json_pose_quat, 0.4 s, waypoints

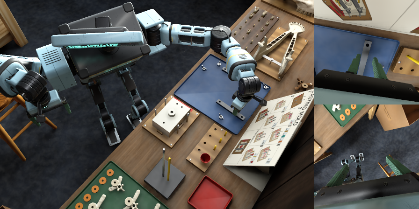R 381 -322 279, 0 0 -100, 0 -100 0, 110. L 598 443 53, -1 0 -100, 36 -93 -1, 36. Base. Camera 1021 -187 1201, -47 22 -85, 45 89 -1
{"right": {"position": [0.381, -0.322, 0.279], "rotation": [0.000, 1.000, 0.000, 0.001], "gripper": 0.110}, "left": {"position": [0.598, 0.443, 0.053], "rotation": [0.002, -0.983, -0.182, 0.004], "gripper": 0.036}, "base": [0.000, 0.000, 0.000]}

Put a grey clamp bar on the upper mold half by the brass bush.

{"right": {"position": [0.380, -0.323, 0.279]}, "left": {"position": [0.602, 0.451, 0.047], "rotation": [0.004, -0.983, -0.182, 0.002]}}
